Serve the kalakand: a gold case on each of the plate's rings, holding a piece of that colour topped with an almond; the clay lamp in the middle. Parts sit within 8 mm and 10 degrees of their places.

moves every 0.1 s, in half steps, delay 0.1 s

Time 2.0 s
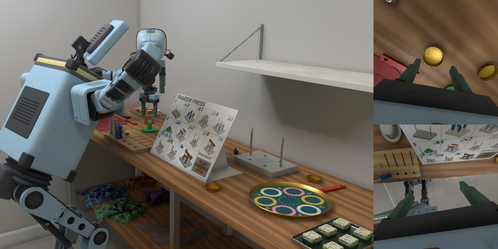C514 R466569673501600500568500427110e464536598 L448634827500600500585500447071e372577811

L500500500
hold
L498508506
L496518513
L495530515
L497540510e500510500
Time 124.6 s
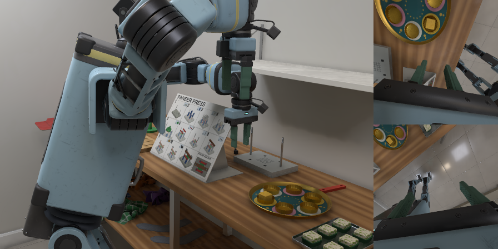C514 R531537490501600500525500403110e490501426 L545595585501600500417501444042e507543653

L430414541
L432412543
L432416541499502502500
L438424537
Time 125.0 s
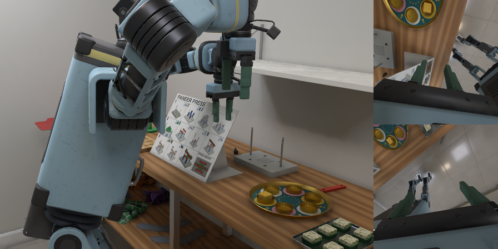C514 R531537490501600500525500403110e490502426 L530576594501600499416500446042e498534664

L450438530502502501500e466462527
L467458519
L482476511
hold
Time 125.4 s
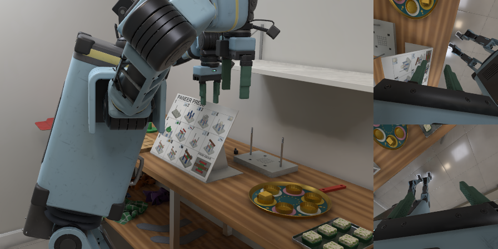C514 R531538490501600500525500403110e490501426 L521566599501600500416501447042e493528669

L500498500
hold
hold
hold
B500502500
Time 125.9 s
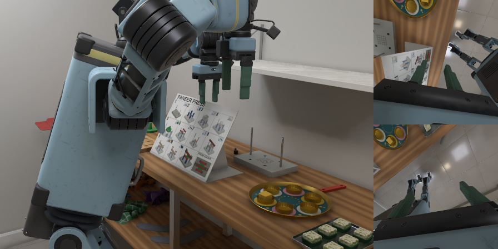C514 R531537490501600500525500403110e490501426 L522566599500600500416500446042e493528668

B500504501
B500507501
B501509502
B501511502
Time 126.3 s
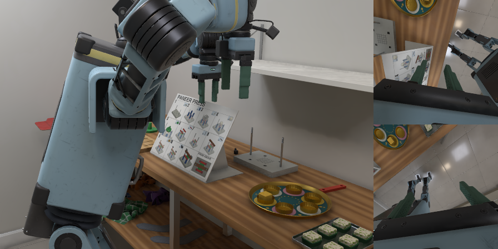C514 R530537493501600500525500403110e490501429 L521566602500600500416500446042e492528671

B501513502
B501515502
B501517503
B500519504
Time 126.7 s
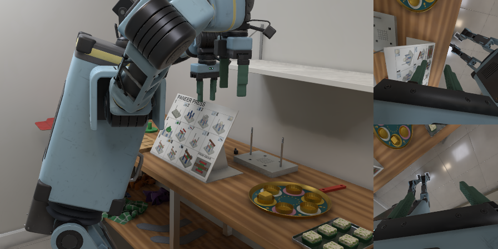C514 R529537501501600500526500403110e489501436 L519566610500600500416500445042e490528678

B500522504
B501523504
B502525504
B502527505
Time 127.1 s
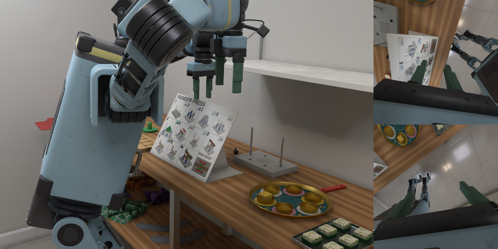C514 R528537512501600500527500404110e489501446 L516566621500600500417500444042e486528689

B501528505
B501530505
B501531505
B502533506
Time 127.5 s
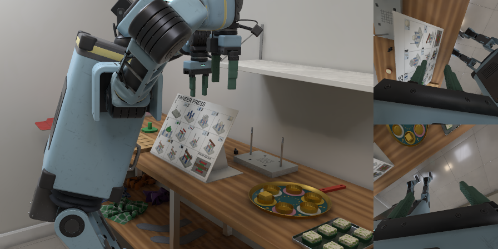C514 R526537525501600500528500404110e488501460 L512566634500600500418500443042e481528702

B502534506
B501535506
B501536506
B502537507
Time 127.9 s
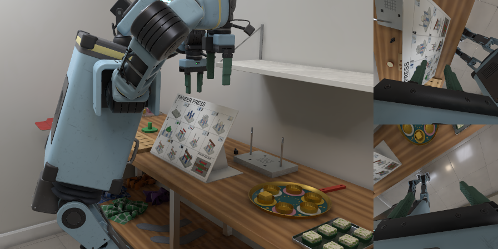C514 R523537542501600500530500405110e486501476 L508566650500600500419500442042e475528718

B502538507
B502539507
B502539506
B502539507
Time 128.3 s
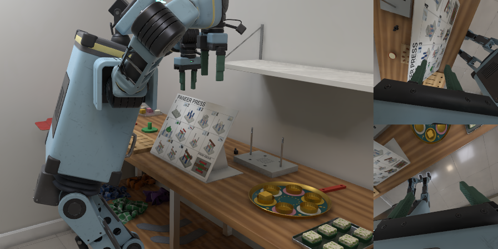C514 R520537560501600500532500405110e484501494 L502566668500600500420500440042e468528736

B501539507
B501540507
B502540507
B502540507
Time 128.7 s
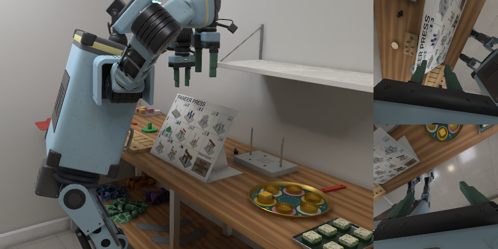C514 R515537582501600500534500406110e481501512 L495566689500600500422500438042e460528753

B502539507
B502539507
B502539506
B502538506
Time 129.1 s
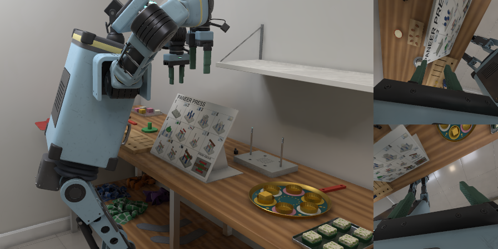C514 R511537598501600500536500407110e479501530 L489566705500600500423500437042e452528771

B501537507
B501537507
B502535506
B502535506
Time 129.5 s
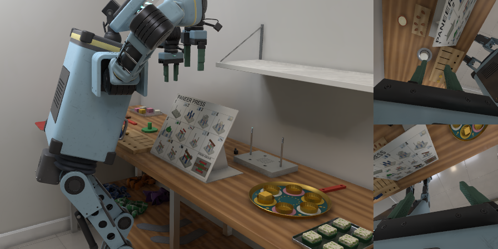C514 R507537615501600500538500408110e476501546 L482566722500600500424500435042e444528787

B501534506
B501532505
B502530505
B502529505
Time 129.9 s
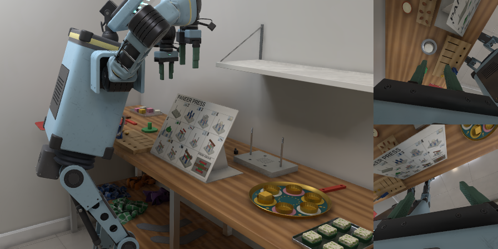C514 R502537630501600500540500408110e473501561 L476566737500600500425500434042e437528801

B501527505
B501525505
B501524504
B501522504
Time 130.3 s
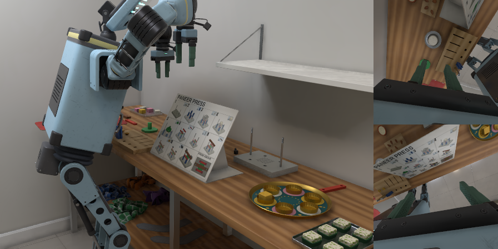C514 R499537642501600500541500409110e470501573 L471566748500600500426500433042e431528812

B501521503
B501518503
B501516503
B501514503
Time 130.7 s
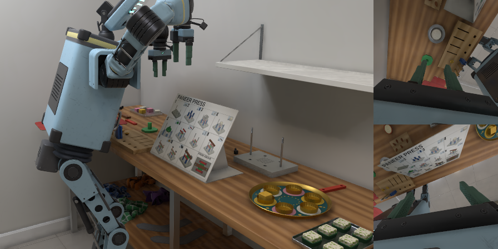C514 R497537651501600500542500409110e468501581 L468566757500600500427500432042e427528820

B500512502
B500510502
B500508501
B501505501
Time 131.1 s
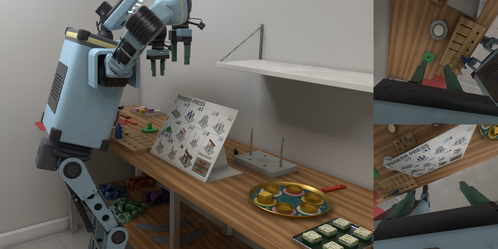C514 R495537656501600500542500409110e467501586 L466566761500600500427500432042e424528824

B500503500
hold
hold
hold
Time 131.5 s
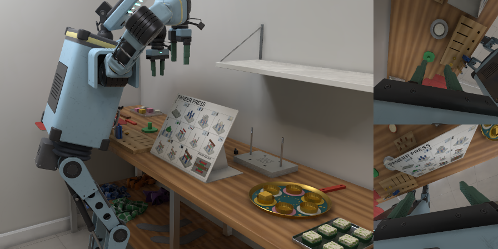C514 R495537657501600500542500409110e467501587 L465566762500600500427500432042e424528825

hold
L501506515
L502514532
L504526560
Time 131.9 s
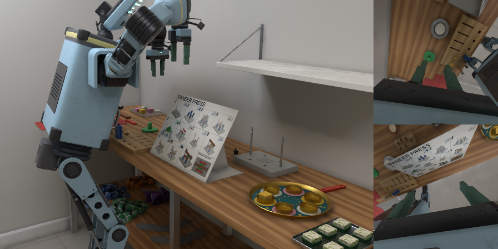C514 R495537656501600500542500409110e467501587 L466568767500600500427500432042e422530827

L507538584500502500500
L506546600
L505548609
L503550610500502500500e431528532
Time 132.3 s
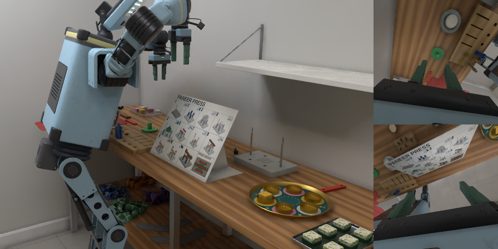C514 R495537657501600500542500409110e467501587 L467577786500600500426500432042e409539836

L498550611
L494550609500502500500
L492552609
L488550610
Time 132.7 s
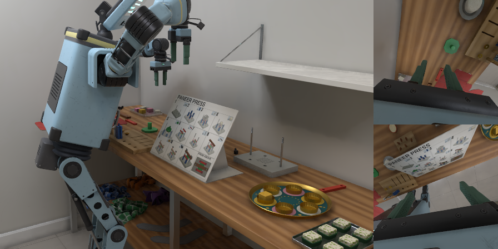C514 R495537657501600500542500409110e467501586 L465590814500600499425499433042e395545841

L482550608500502500500
L477552606
L473552605
L466550605501502498500e448508504
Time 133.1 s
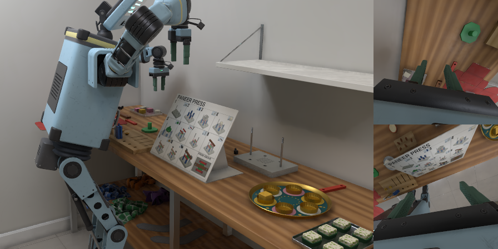C514 R495537657501600500542500409110e467501586 L459602838500600499425499434042e384550843

L461550603e455506502
L456550599e462510500
L452550596502502501500e465510499
L449552595e471510499
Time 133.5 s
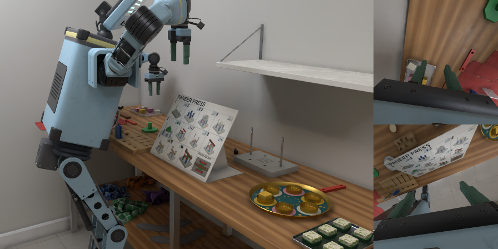C514 R495537657501600500542500409110e467501586 L450611857500600499424499435042e375551843

L446552596500502500500e473510498
L443548593
L442552591
L447556582501502498500
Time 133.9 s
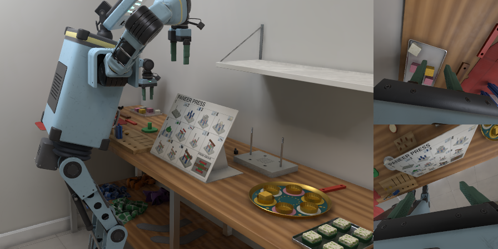C514 R495537657501600500542500409110e467501586 L437623878499600499423499436042e370554842

L455556569
L471546545
L487534521
L496518507
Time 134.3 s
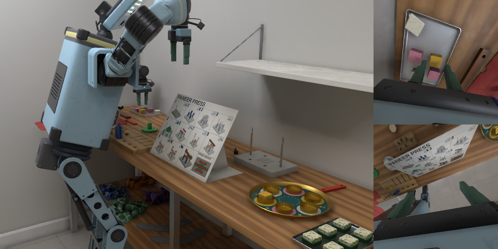C514 R495537657501600500542500409110e467501586 L430633889500600499423500437042e372558842

hold
hold
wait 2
L501512498
L501522496
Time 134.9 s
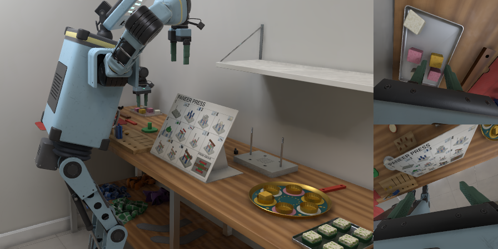C514 R495537657501600500542500409110e467501587 L429635889500600500423500437042e372558842

L503528499
L502528501
L500524500
L500516500
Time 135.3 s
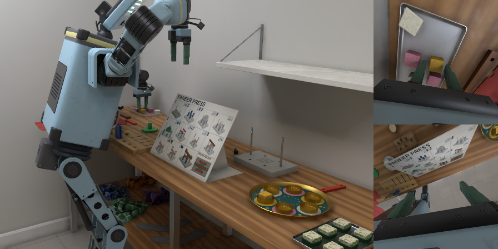C514 R495537657501600500542500409110e467501587 L430640888500600500423500437042e374560842

L500508500
L500504500500500500497
L500502500500500500496
hold
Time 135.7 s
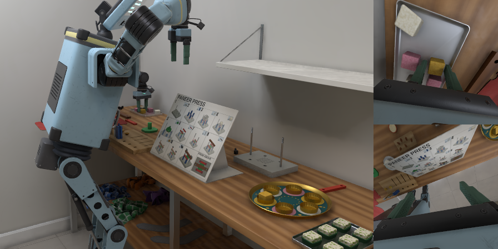C514 R495537657501600500542500409110e467501587 L430642888500600500423500437038e374561842

L500500500500500500497
hold
L500500500500500500497
hold
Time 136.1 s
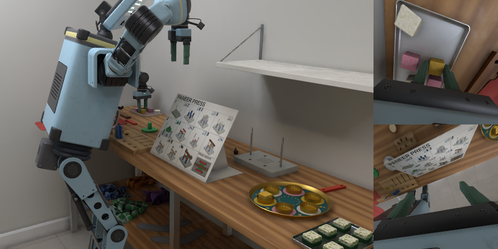C514 R495537657501600500542500409110e467501587 L430642888500600500422500437034e374561842

hold
L500498500
L500484500
L501464496
L511438480e479470502
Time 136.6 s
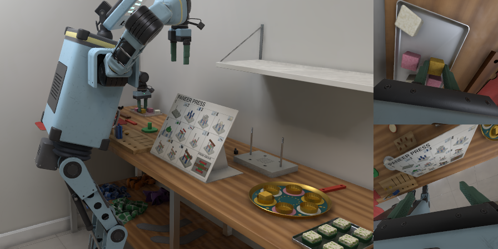C514 R495537657501600500542500409110e467501587 L430638888500600500423500437033e373559842

L523418461502498501500
L537418436502496501500
L548428417500496500500
L551436407499496502500
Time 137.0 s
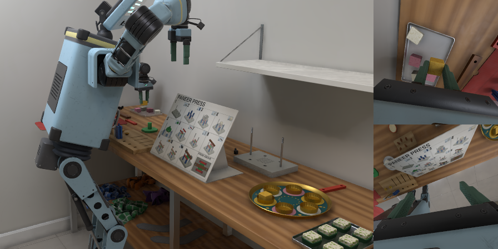C514 R495537657501600500542500409110e467501587 L438621875500600501424501435033e369554842

L548440402499494502500
L545444399498494499500
L543442398498496499500e520484502
L537442398499496502500e527482502
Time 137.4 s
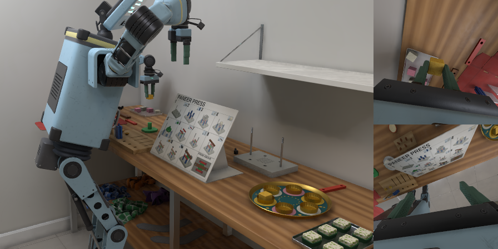C514 R495537657501600500542500409110e467501587 L448608853500600500427501432033e372551843

L532440395499494502500e531484502
L522440392498494499500e527486500
L516442392498496499500e532484500
L508442391500496500500
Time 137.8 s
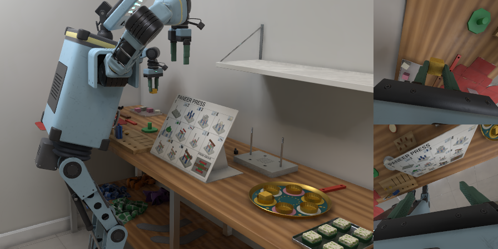C514 R495537657501600500542500409110e467501587 L453596833500600500429501429033e378547843

L501442391499494502500
L495440391497494501500
L489442391498494499500
L483444390e549468491
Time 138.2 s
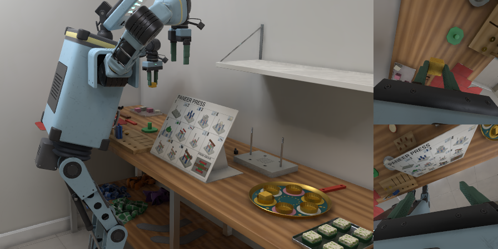C514 R495537657501600500542500409110e467501587 L454583808500600500432500426033e387543842

L480444391499496502500e554460488
L478446398499494502500e556456482
L479452407
L484466432498496499500
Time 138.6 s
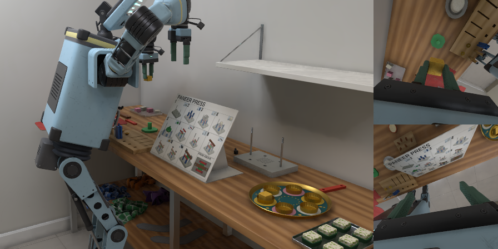C514 R495537657501600500542500409110e467501587 L449570783500600501435501424033e399534838

L491478457
L496490480
hold
hold
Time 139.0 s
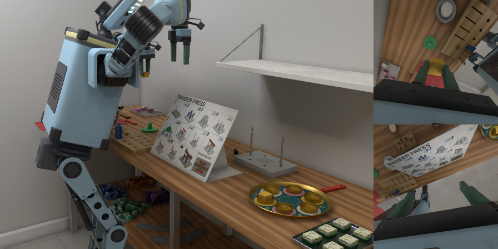C514 R495537657501600500542500409110e467501587 L447567777500600501436501423033e402531837

hold
hold
B500498499
B500496499
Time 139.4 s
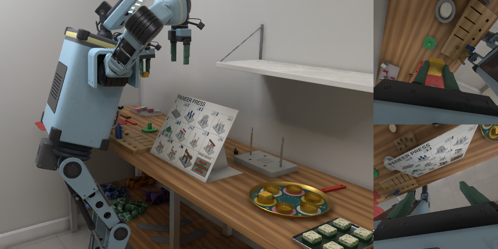C514 R495537656501600500542500409110e467501586 L448567777500600500436500423033e403531837

B500495499
B501493498
B501491497
B501490497
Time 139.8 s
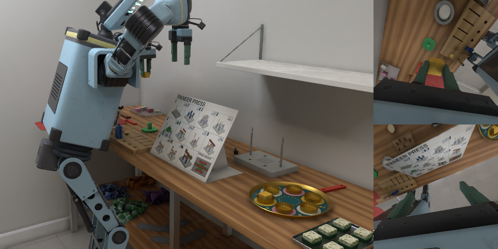C514 R496537653501600500542500409110e467501583 L449567774500600500436500424033e405531834

B501488496
B501486495
B501485495
B501483495
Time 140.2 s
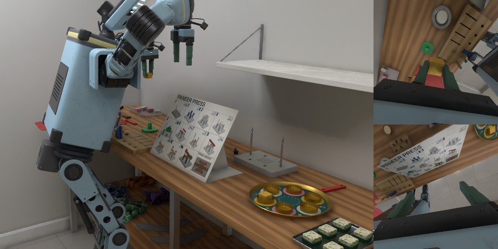C514 R498537647501600500540500409110e469501577 L453567768500600500435500424033e410531829

B502481494
B502480494
B502479493
B502477493
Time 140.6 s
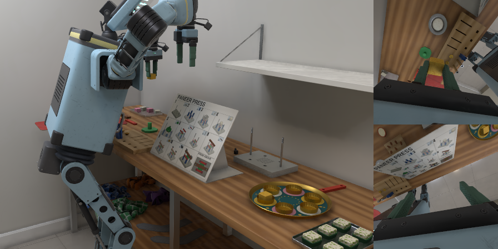C514 R502537637501600500539500408110e471501568 L459567759500600500433500426033e417531821

B502475492
B501474492
B502473491
B502471491
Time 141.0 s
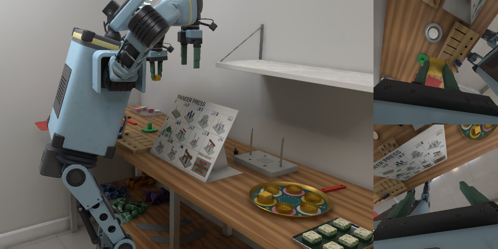C514 R506537624501600500536500407110e473501556 L466567747500600500431500427033e425531810

B502470491
B502470491
B503469490
B503467489
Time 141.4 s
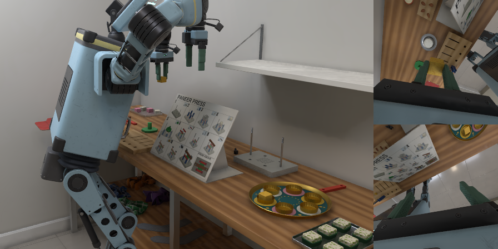C514 R511537607501600500533500406110e476501542 L475567732500600500429500430033e435531797

B502466489
B502465489
B503464489
B503463488
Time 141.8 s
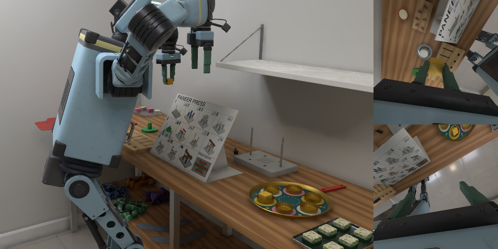C514 R514537592501600500530500405110e478501526 L483567717500600500427500432033e446531782

B503462488
B503462488
B503461488
B503461488
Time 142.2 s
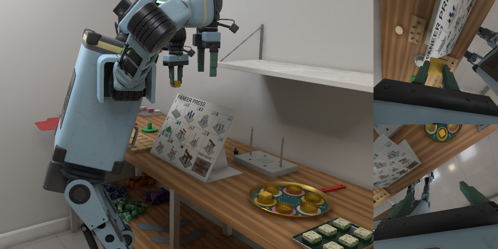C514 R519537572501600500527500404110e479501508 L492567699500600500424500435033e457531765

B503461488
B503460487
B502460487
B503460487
